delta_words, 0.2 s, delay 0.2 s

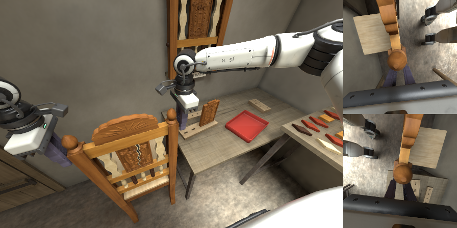R 40 385 367, 0 100 0, -38 0 93, 20. L -344 385 211, 1 100 0, 38 0 -93, 20. Base. Head -20 41. Camera 697, 0 66 75, 100 0 0

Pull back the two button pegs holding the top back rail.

R right 14 away 6 tipaway 0 close 8 L left 16 near 7 tipaway 0 close 10 B500500500
